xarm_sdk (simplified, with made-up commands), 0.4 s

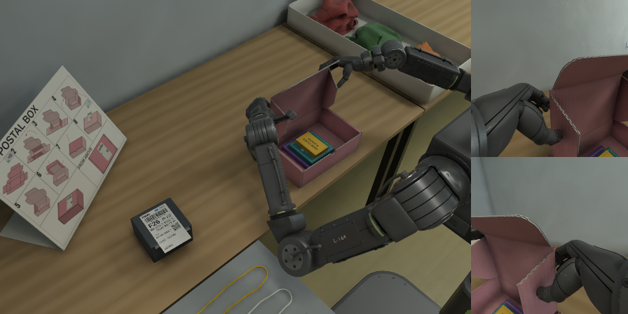R 561 -108 188, 6 74 -67, 97 12 22, 38, tips 10 12 104, 17 62 105, 3 64 105, -11 66 102, -23 69 92. L 568 114 190, 12 -69 -71, -95 13 -28, 38, tips 10 -12 104, 17 -59 105, 3 -66 105, -10 -65 102, -23 -87 86. Base. Camera -98 827 1076, 51 -44 -74, -65 -76 1
right.set_servo_cartesian([560.7, -108.2, 187.7, 161.6, -45.5, 110.3])
right.set_gripper_position(400)
right.move_thumb(9.8, 12.3, 103.9)
right.move_index(17.4, 61.5, 105.3)
right.move_middle(3.4, 64.1, 104.9)
right.move_ring(-10.7, 65.7, 102.2)
right.move_little(-23.4, 68.7, 92.0)
left.set_servo_cartesian([567.9, 114.0, 190.4, -158.6, -40.3, -111.7])
left.set_gripper_position(396)
left.move_thumb(9.9, -12.4, 104.0)
left.move_index(17.3, -59.4, 105.1)
left.move_middle(3.2, -65.7, 105.3)
left.move_ring(-10.5, -65.4, 102.1)
left.move_little(-23.4, -87.4, 85.6)
base.move(0.0, 0.0, 0.0)

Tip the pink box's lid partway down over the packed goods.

right.set_servo_cartesian([565.1, -90.2, 187.6, 164.2, -50.8, 112.4])
right.set_gripper_position(330)
right.move_thumb(12.6, 12.4, 104.8)
right.move_index(17.4, 53.7, 105.3)
right.move_middle(3.4, 57.2, 104.9)
right.move_ring(-10.7, 57.6, 102.3)
right.move_little(-23.4, 62.0, 92.0)
left.set_servo_cartesian([567.7, 92.2, 187.1, -163.6, -50.9, -116.8])
left.set_gripper_position(301)
left.move_thumb(12.1, -17.7, 104.0)
left.move_index(17.3, -58.8, 105.3)
left.move_middle(3.2, -57.5, 105.3)
left.move_ring(-10.4, -57.3, 102.1)
left.move_little(-23.3, -87.4, 85.5)
